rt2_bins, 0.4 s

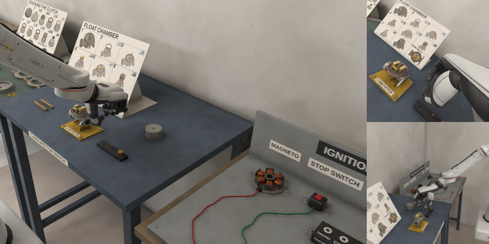R 570 166 82, 18 18 -97, 94 26 22, 0, tips 24 51 153, 26 80 155, 9 62 101, -14 57 91, -30 56 82. Camera -61 -750 717, 64 57 -51, 68 -73 4

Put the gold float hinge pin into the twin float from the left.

0 121 105 121 120 134 81 253 128 126 130 128 131 130 128 128 132 128 128 132 127 128 131
